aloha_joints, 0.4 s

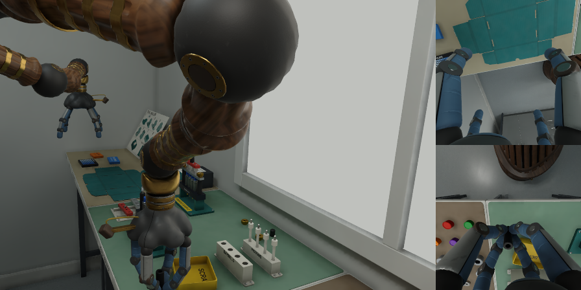R joints 98 81 -139 136 45 -66 41, 299 -408 71, 0 0 -100, 98 19 0, 12, tips 0 -16 178, 16 -1 178, 1 16 179, -16 1 179. L joints -11 65 63 63 -55 -99 48, 823 446 240, 0 0 -100, 0 -100 0, 195, tips 0 110 179, 110 0 179, 0 -110 179, -110 0 179. Torso joints 536. Camera -233 -817 520, 87 46 -20, 47 -88 4
[-0.198, 1.130, 1.105, 1.095, -0.960, -1.736, 0.833, 1.00, 0.000, 0.110, 0.179, 0.110, 0.000, 0.179, 0.000, -0.110, 0.179, -0.110, 0.000, 0.179, 1.706, 1.409, -2.432, 2.366, 0.779, -1.145, 0.718, 0.06, 0.000, -0.016, 0.178, 0.016, -0.001, 0.178, 0.001, 0.016, 0.179, -0.016, 0.001, 0.179, 0.536]

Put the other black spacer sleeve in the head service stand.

[-0.198, 1.130, 1.105, 1.094, -0.960, -1.735, 0.833, 1.00, 0.000, 0.110, 0.179, 0.110, 0.000, 0.179, 0.000, -0.110, 0.179, -0.110, 0.000, 0.179, 1.524, 1.383, -2.233, 2.410, 0.930, -1.300, 0.844, 0.00, 0.000, -0.006, 0.172, 0.001, 0.000, 0.170, -0.001, 0.002, 0.171, -0.002, 0.000, 0.170, 0.536]
